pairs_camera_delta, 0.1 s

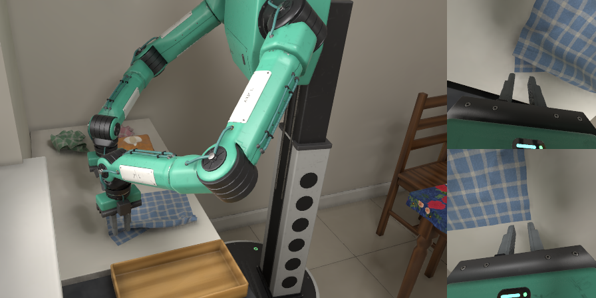R -367 117 1383, -6 87 49, -93 13 -35, 24. L -287 222 1208, -6 87 49, 83 -23 51, 25. Base. Camera 1633, 7 -87 -49

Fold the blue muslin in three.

R: position x=-1 y=+9 z=+3 rotation rx=+0.0 ry=+0.9 rz=+0.5 | L: position x=-3 y=+6 z=+8 rotation rx=+0.6 ry=-6.5 rz=-3.7 | base forward=+0 left=+0 turn_left=+0.0
